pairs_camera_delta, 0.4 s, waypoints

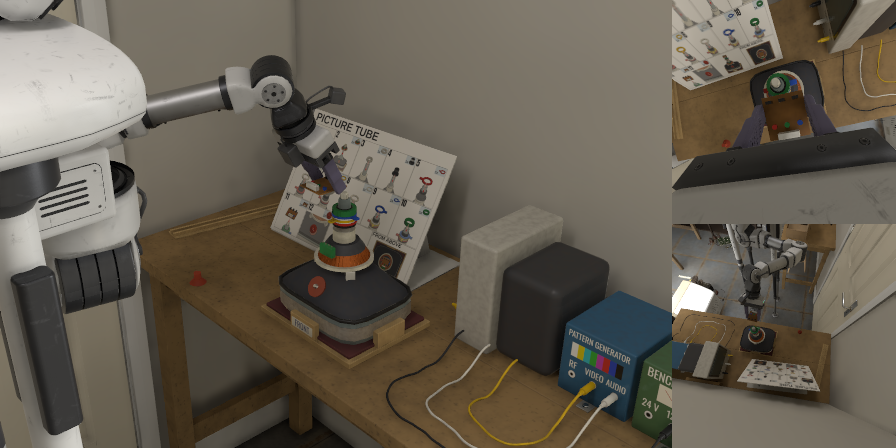R -16 -76 1433, 38 65 66, 63 34 -70, 55. Base. Camera 1635, 0 -90 -44

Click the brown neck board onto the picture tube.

position x=-1 y=-2 z=+9 rotation rx=+0.5 ry=-2.2 rz=-1.2 grip=-10 | base forward=+0 left=+0 turn_left=+0.0
